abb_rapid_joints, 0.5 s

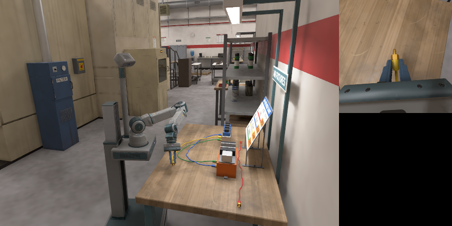R joints -26 74 -91 132 -83 -50 146, 373 -342 77, 10 -56 -82, -98 -18 0, 15. Torso joints 541. Base. Camera 505 -1682 800, -10 95 -28, 99 10 -3
MoveAbsJ [-26.0,74.5,-90.6,132.2,-83.3,-49.6,145.8], vmax, fine, tool0;
g_MoveTo 14.7;
Set_torso [541.1];
Set_base [0.0,0.0,0.0];

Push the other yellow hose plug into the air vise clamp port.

MoveAbsJ [-38.4,71.8,-90.7,132.4,-74.5,-57.0,121.7], vmax, fine, tool0;
g_MoveTo 0.0;
